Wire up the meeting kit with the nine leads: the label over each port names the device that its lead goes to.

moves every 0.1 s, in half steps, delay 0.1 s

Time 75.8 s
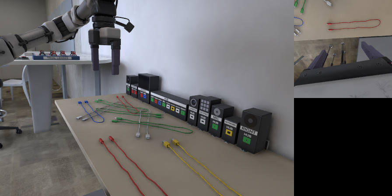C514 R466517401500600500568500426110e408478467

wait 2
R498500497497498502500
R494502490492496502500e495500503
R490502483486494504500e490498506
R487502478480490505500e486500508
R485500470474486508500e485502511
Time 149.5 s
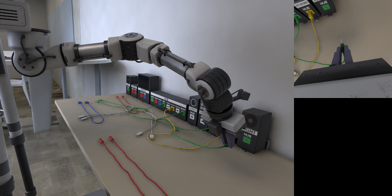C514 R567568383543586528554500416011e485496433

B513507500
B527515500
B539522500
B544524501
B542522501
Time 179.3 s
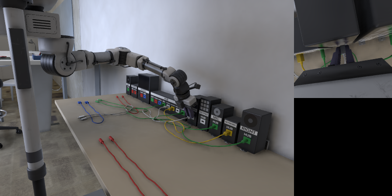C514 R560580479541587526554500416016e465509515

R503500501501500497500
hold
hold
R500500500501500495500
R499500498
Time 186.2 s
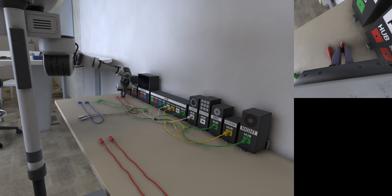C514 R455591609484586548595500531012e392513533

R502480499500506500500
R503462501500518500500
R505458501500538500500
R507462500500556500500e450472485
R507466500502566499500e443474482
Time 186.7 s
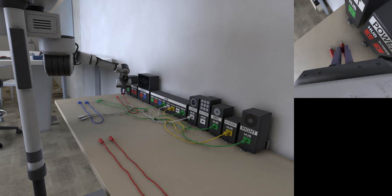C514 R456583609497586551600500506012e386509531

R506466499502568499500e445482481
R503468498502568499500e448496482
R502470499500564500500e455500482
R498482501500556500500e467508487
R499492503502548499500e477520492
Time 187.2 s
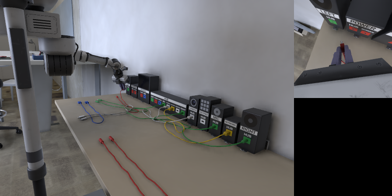C514 R457575609525586545587500451012e373507527

R507504508501548497500e490532499
R518514508499554498500
R525522511502552499500
R529524511502544499500
R525522511502526499500
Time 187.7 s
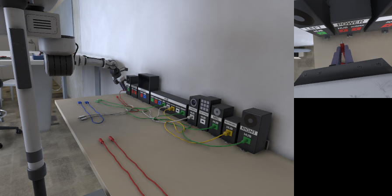C514 R461579611543585530558499419012e375518528

R519518510
R511512507
R505504504501500502500
hold
hold
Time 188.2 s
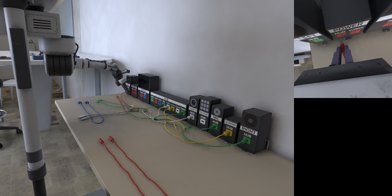C514 R464581613544585529555500416012e379521529

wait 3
R502500499
R507500500
R510498501501500502500
R511498503
R510500506e511492503
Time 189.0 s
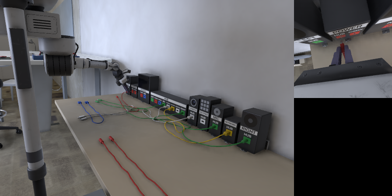C514 R466581613543585529555501416012e380520530

R510500506
R510500506
R510500506
R509500508
R511500507
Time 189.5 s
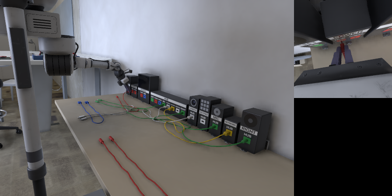C514 R468581615543585529555501416012e383520531

R510500506
R514498508
R515498510
R516500512
R519500512
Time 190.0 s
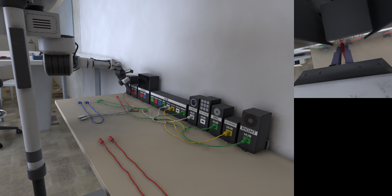C514 R470581616542586528554501416012e386520532

R520500514
R521500513
R501502502500500500500
R501500502502500496500
hold
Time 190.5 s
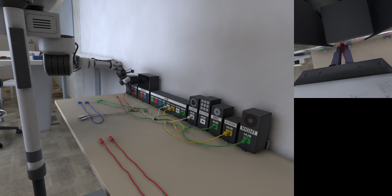C514 R470581616542586528554500416012e387520532

hold
R503500501
hold
R503500501502500499500
R503498501503500498500
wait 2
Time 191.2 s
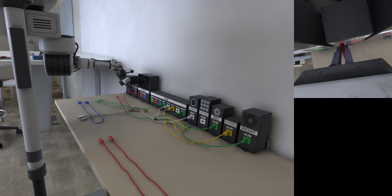C514 R470581616543586529555501416012e386521532

R501498502501500497511
hold
hold
hold
R499496498500498500500
R489474493500494500500
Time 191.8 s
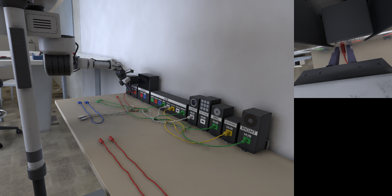C514 R470581616544585529555501416023e386521532

R477454488500486500500
R469448486500462500500
R465458483498440501500e467428487
R461474476498428501500e477426488
R456486472498424501500e487436489
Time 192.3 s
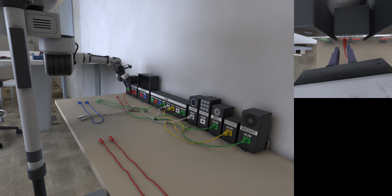C514 R464570613532585541578501438023e378507529

R456498468498424501500e499454494
R455506466500424500500e505466497
R458514464500424500500e512478500
R458518464500426500500e519488505
R463522468497434499500e520500507
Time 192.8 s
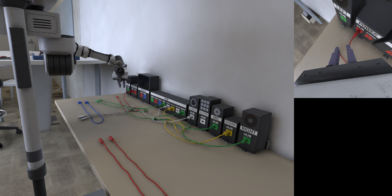C514 R452571604499586552600500501023e379498528

R471524473497446499500e518506508
R480530486500468500500
R491530496500486500500
R497522499
hold
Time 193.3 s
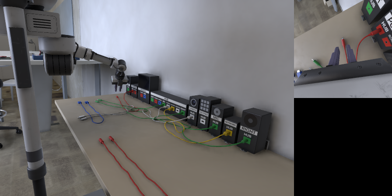C514 R447578599483586548594500534023e381501529

hold
hold
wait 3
R497508511
R494520522
R493532525498500501500
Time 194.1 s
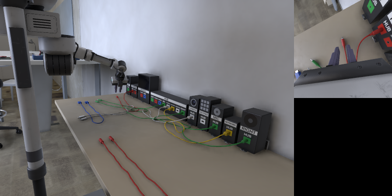C514 R446580601483586548594500534023e382503530

R493540525
R494538517e506520503
R496534509e506516503
R500524504e503510501
R499518503
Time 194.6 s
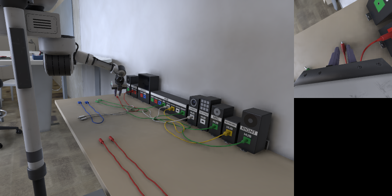C514 R445589605483586547594500534023e384508531

R498510501
R500504500
hold
hold
R500500500500500500478
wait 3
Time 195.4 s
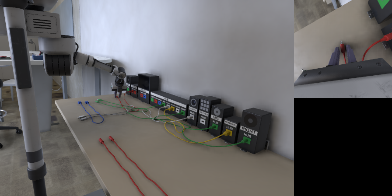C514 R445591605483586547594501534023e384509531

hold
hold
R500484500
R500456500
R502428496500502500500e492458493
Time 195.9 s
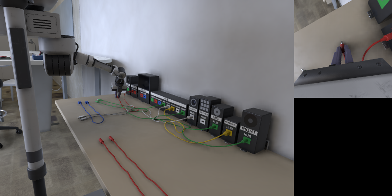C514 R445588605483586547594500534012e384507531

R507410489500506500500e490444490
R522412471500520500500e483446487
R541430446500536500500e473450481
R562454423500552500500e470462480
R576474403500562500500e472476484
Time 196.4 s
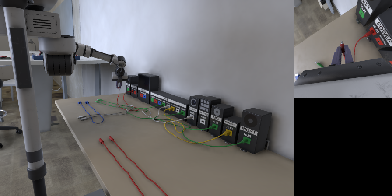C514 R451568597492586550599500515012e378494527

R583490392500568500500e476484486
R584500389500570500500e483492491
R585506388499570498500e491502496
R585510388499570498500e497510502
R586514390499570498500e507514508
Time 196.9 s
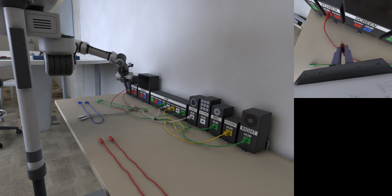C514 R473567569523586546589501455012e375493525

R591516390499570498500e521512513
R590522399499560498500e539516519
R589530414499542498500e556522525
R583538447499524498500
R574546485
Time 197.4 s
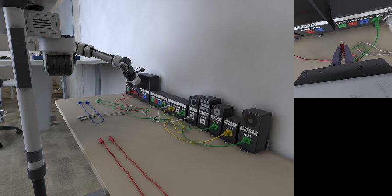C514 R497572543543585529556500417012e387498530

R557544511
R538536517
R520520514
R507508505
hold
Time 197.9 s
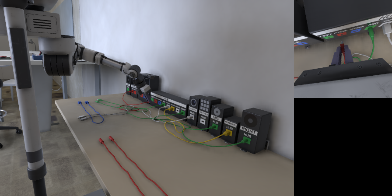C514 R508581545544585528554499416012e396505533

hold
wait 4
R503498501
R507498500
R511498498e510494501
R511498498503502501500e514492501
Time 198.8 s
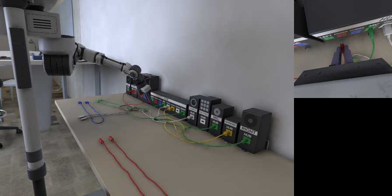C514 R509581545544585528554500416012e397505534

R510498501
R510500506500500500500
R511500507
R510500506
R510500506
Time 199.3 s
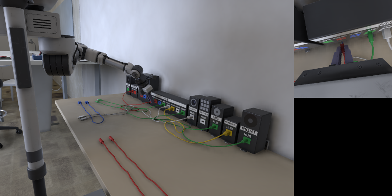C514 R512581546544585528554500416012e400505534

R510500506
R510500506
R511500507
R512498509
R513498511
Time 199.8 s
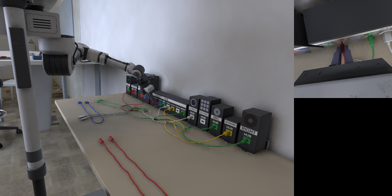C514 R514581547543586528554500416012e402505534

R517498513
R520498514
R520498514
R521498516
R501502502500500500500
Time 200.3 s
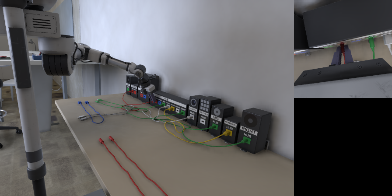C514 R515581548542587527554500416012e404506534

R500500500502500496500
R500500500
hold
hold
hold
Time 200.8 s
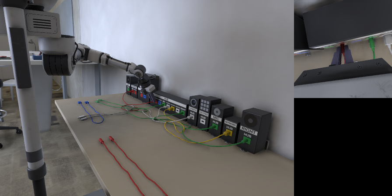C514 R515581548543586528554500416012e403506534

R501498502502500496500
hold
hold
R501496502502500499510
hold
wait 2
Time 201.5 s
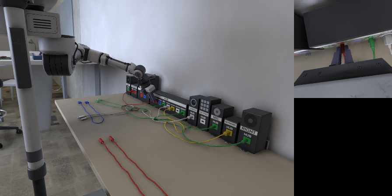C514 R515581548544585528554500416012e403506534

hold
hold
R497498499
R489480493
R476458491
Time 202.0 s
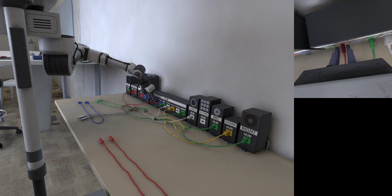C514 R514579548544585529554501416022e401505534

R454448497500498500500e452460489
R434452506498492501500e435460484
R414466520498470501500e433464481
R403480533498448501500e441472481
R405488536500436500500e456480484
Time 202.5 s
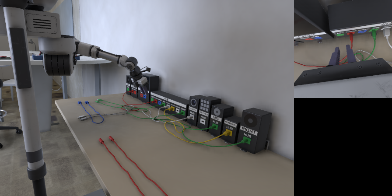C514 R496568551537585536570500428022e387496530

R410492536501432502500e472484488
R413496537499430503500e479488491
R413498534498430501500e484490493
R413500534500430500500e487492494
R412502532501430502500e493494495
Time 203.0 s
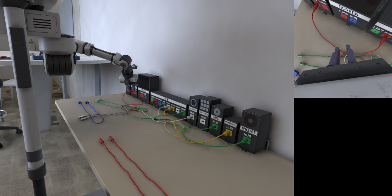C514 R472567560509586551599500483022e380493527

R412502532499428503500e491496496
R413500530498428501500e489502497
R413500530500430500500e489504497
R415502529500432500500e489504497
R414506527500430500500e489506497
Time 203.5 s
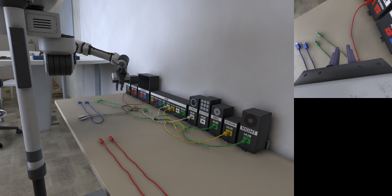C514 R449568568477586545589500546022e377493526

R414508527500430500500e489510497
R412510528500432500500e486510496
R412514528498436501500
R422526525500454500500
R440540521500476500500
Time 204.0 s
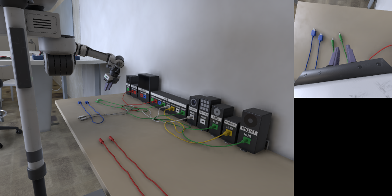C514 R427572575457587525550500587022e372497525

R466540513
R485532506
R497518502
R501508502500500500500
hold
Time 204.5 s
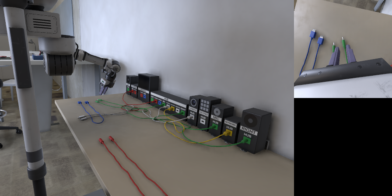C514 R422579576456586523547500588022e370502525

hold
hold
R500498500
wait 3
R493510504
R486522508
R481534511500502500500e492512498
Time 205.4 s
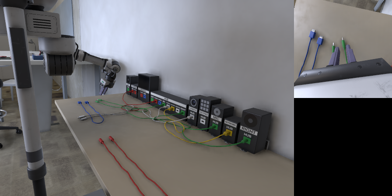C514 R421581577456587523547500588022e370503525

R483540510e492514498
R488540507500502500500e496520500
R493534504e498516501
R497524502
R498516501
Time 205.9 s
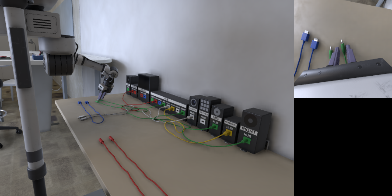C514 R418590579456586524548500588022e369507525

R498510501
hold
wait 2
R500498500500500500479
hold
hold
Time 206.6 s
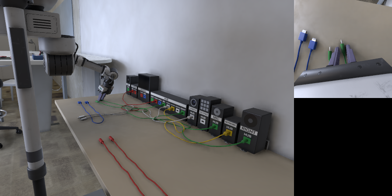C514 R417591579456586524548500588022e369507525

hold
hold
hold
R500486500
R500460500
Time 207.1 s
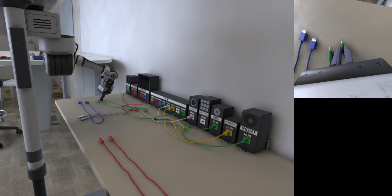C514 R417591579456586524548500588011e369507525

R504438507500510500500
R508430518500530500500e488452486
R516438535500550500500e487454485
R523456547500562500500e484466484
R527474554500570500500e483484487
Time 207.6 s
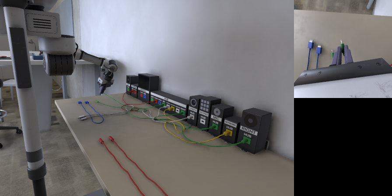C514 R420575584463586534569500573011e366497522

R531486558502572499500e481494488
R534492559502574499500e480502489
R533496557502574499500e481510490
R533496557502572499500e484514493
R534500554502572499500e489520497
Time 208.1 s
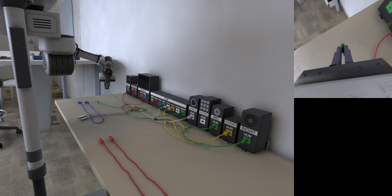C514 R428572599492586550599500515011e362498519

R534502554502574499500e494526501
R535502552501574497500e499534505
R536502551499574498500
R535504549502574499500
R538508550502572499500
